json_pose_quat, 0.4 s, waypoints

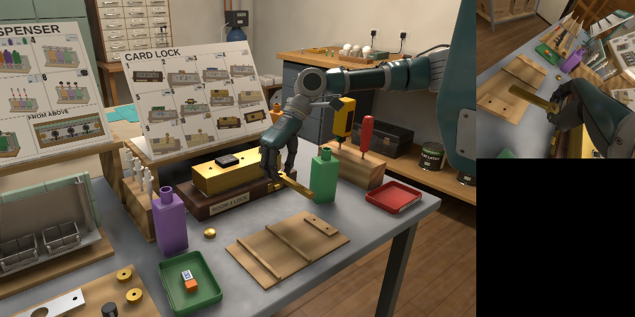R 477 38 907, -7 0 -100, -7 100 1, 19, tips 15 29 124, 24 63 125, 7 64 125, -10 42 56, -22 42 51. Camera -84 472 1288, 78 -44 -44, -50 -87 -1
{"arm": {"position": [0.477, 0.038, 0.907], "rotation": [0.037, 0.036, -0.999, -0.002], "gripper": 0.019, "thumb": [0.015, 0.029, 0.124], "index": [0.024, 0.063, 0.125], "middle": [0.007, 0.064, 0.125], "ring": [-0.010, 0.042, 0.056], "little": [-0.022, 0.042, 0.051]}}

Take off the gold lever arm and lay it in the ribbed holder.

{"arm": {"position": [0.406, 0.055, 0.857], "rotation": [0.065, 0.033, -0.997, -0.008], "gripper": 0.005, "thumb": [0.019, 0.061, 0.110], "index": [0.021, 0.047, 0.119], "middle": [0.006, 0.047, 0.117]}}
